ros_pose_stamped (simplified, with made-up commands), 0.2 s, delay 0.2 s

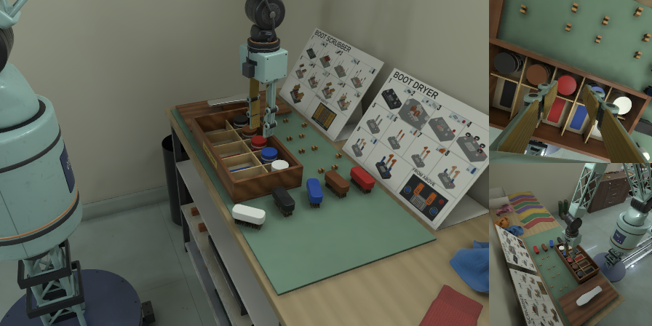R 701 -43 924, 0 0 -100, 21 -98 0, 56. Base. Camera 229 -1028 1525, 32 76 -56, 92 -39 0
pose: {position: {x: 0.7011, y: -0.0427, z: 0.9243}, orientation: {x: 0.995, y: 0.104, z: 0.000, w: 0.001}}
gripper: {position: 0.0558}
base: {forward: 0.0000, left: 0.0000, turn_left: 0.000}

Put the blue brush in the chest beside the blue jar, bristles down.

pose: {position: {x: 0.7139, y: -0.1149, z: 0.9320}, orientation: {x: 0.971, y: 0.241, z: -0.002, w: -0.001}}
base: {forward: -0.0001, left: 0.0001, turn_left: 0.000}
